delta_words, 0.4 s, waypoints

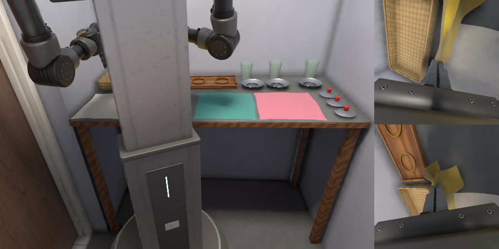R -155 381 1094, 4 92 40, -9 40 -91, 2. L -339 381 1113, 4 92 40, -9 40 -91, 2. Base. Camera 511, -3 52 85, 100 5 0

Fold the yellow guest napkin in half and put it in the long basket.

R left 59 down 2 away 15 tipaway 0 close 2 L left 60 down 1 away 15 tipaway 0 open 3 B500500500
